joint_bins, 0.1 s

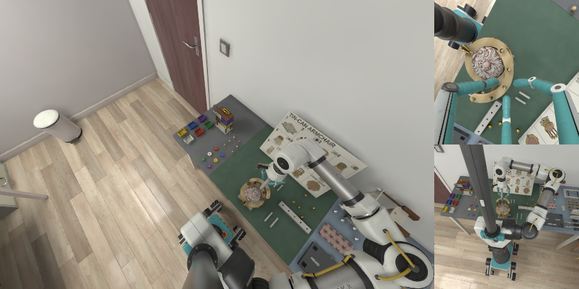R joints 114 25 -92 106 -70 93 -101, 408 14 997, -5 -2 -100, 100 4 -5, 30, tips 0 -23 200, 17 11 199, -18 10 199. Torso joints 269. Base. Camera 114 41 1773, 30 33 -89, 74 -68 0

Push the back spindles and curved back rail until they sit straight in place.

128 128 128 128 128 128 128 50 128 128 128 128 128 128 128 128 128 128 128 128 128
